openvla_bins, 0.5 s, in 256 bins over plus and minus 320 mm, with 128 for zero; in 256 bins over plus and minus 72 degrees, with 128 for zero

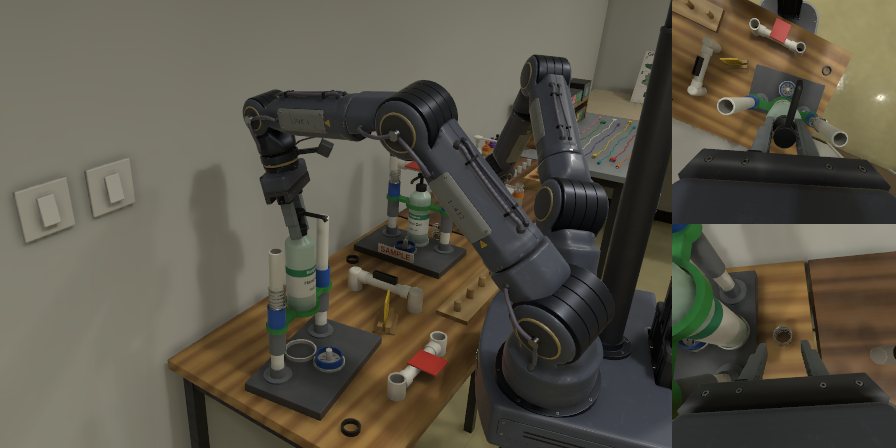R 328 -14 1737, -47 60 65, 58 -34 74, 48. L -69 9 1120, 22 91 35, -28 40 -87, 29. Base. Camera 791, 1 -90 -43

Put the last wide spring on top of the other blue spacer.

127 129 129 128 128 128 111 128 139 133 128 128 128 39 128 128 128
